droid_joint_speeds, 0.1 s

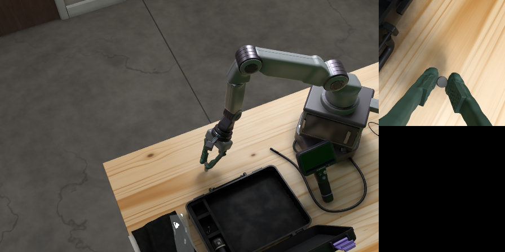R joints 59 60 117 145 29 3, 287 -359 50, 47 -23 -85, -45 -90 0, 13. Camera 1090 -36 1505, -52 -25 -82, -38 92 -4

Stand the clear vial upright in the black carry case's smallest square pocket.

[-0.01, -0.22, 0.09, -0.17, -0.11, 0.16, 0.89]
